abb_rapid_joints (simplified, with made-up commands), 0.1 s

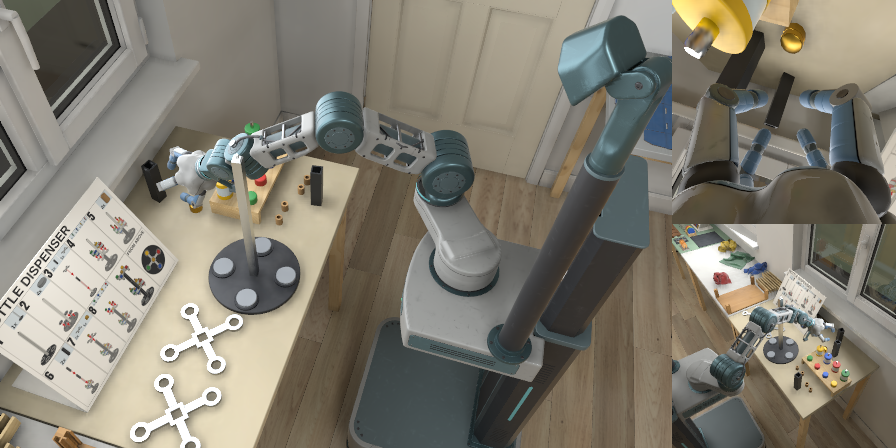R joints 55 -73 55 71 24 13 -50, 800 -67 132, 68 -20 -71, 50 83 24, 63, tips 0 -41 158, 41 0 157, 0 41 158, -41 0 157. Torso joints 582. Base. Camera 136 819 1281, 16 -60 -78, -96 -29 2
MoveAbsJ [55.3,-73.4,55.2,71.3,24.3,12.7,-49.7], v10, fine, tool0;
g_MoveTo 63.3;
Set_thumb [0.0,-41.2,157.6];
Set_index [40.7,0.0,157.0];
Set_middle [0.0,41.1,157.6];
Set_ring [-40.9,0.0,157.2];
Set_torso [582.1];
Set_base [0.0,0.0,0.0];

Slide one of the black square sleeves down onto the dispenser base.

MoveAbsJ [54.8,-73.0,56.5,71.5,25.1,8.7,-58.2], v60, fine, tool0;
Set_thumb [0.0,-41.5,157.2];
Set_index [40.8,0.0,156.9];
Set_middle [0.0,42.0,157.5];
Set_ring [-41.4,0.0,157.2];
